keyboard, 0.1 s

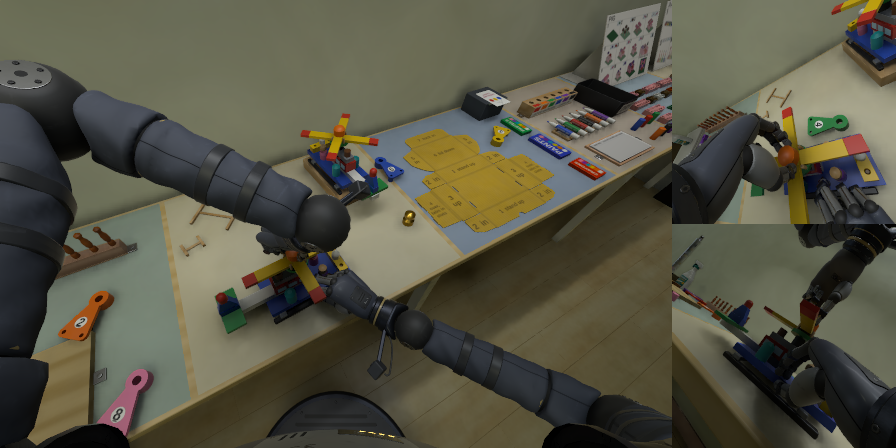R -42 590 268, -66 64 39, -55 -77 32, 6, tips 16 40 123, 23 60 125, 6 62 125, -10 42 60, -21 40 55. L -85 463 301, -1 100 1, 73 1 -68, 24, tips 15 -28 124, 24 -67 125, 5 -67 125, -10 -40 61, -21 -39 55. Base. Head 0 52. Camera 622, 0 78 62, 100 0 0

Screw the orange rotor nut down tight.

R> x6 L> e9 x15 thumb 0 2 1 index 0 -1 0
